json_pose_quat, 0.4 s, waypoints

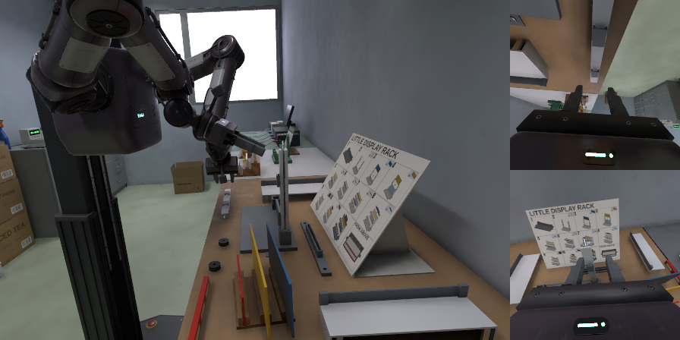R 477 -131 282, 89 6 -45, 7 -100 0, 40. L 309 202 101, -10 66 -74, -99 -14 0, 46. Base. Camera 536 -811 416, -10 96 -26, 99 9 -5
{"right": {"position": [0.477, -0.131, 0.282], "rotation": [0.020, -0.851, -0.028, -0.524], "gripper": 0.040}, "left": {"position": [0.309, 0.202, 0.101], "rotation": [0.234, -0.704, 0.612, 0.273], "gripper": 0.046}, "base": [0.000, 0.000, 0.000]}

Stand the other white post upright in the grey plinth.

{"right": {"position": [0.481, -0.195, 0.278], "rotation": [-0.062, -0.902, 0.137, -0.403], "gripper": 0.022}, "left": {"position": [0.312, 0.186, 0.066], "rotation": [0.233, -0.705, 0.612, 0.271]}}
